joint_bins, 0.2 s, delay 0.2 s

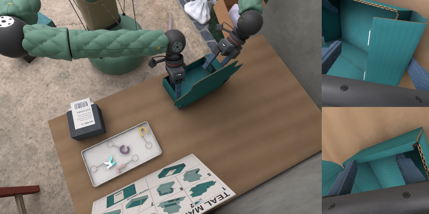R joints 106 30 -108 99 71 -80 2, 882 -97 59, 45 -21 -87, -81 30 -50, 67. L joints 91 39 -87 86 115 -65 34, 898 94 85, 4 -60 -80, 15 80 -58, 110. Torso joints 450. Base. Camera 1122 -373 849, -25 21 -94, 59 81 2

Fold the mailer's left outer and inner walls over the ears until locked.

128 128 128 128 128 128 128 152 128 128 128 128 128 128 128 162 128 128 128 128
